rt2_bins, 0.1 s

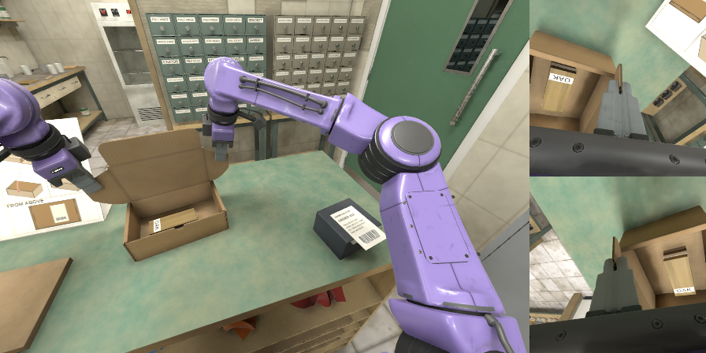R 615 -129 180, 29 10 -95, -93 26 -26, 2. L 612 170 179, 29 -10 -95, 93 28 26, 2. Base. Head -25 37. Camera 128 -37 467, 72 -34 -60, -43 -91 0

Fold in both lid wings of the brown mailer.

0 126 130 127 134 129 110 255 126 127 127 123 128 148 255 128 128 128 128 128
